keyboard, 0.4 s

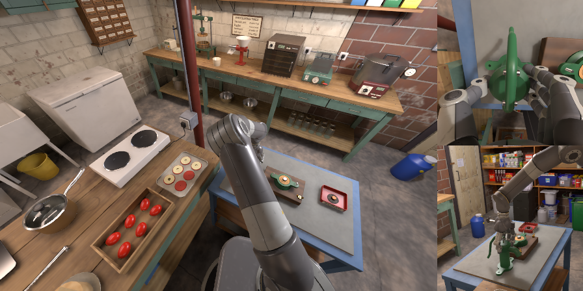R 204 813 609, 4 100 5, 88 -1 -48, 69, tips 0 -49 176, 30 33 178, 0 44 178, -30 32 178. Base. Camera 1771, 0 74 68, 100 0 0

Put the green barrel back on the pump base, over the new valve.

> d15 r65 s7 x15 index 0 -1 -1 middle 0 1 1
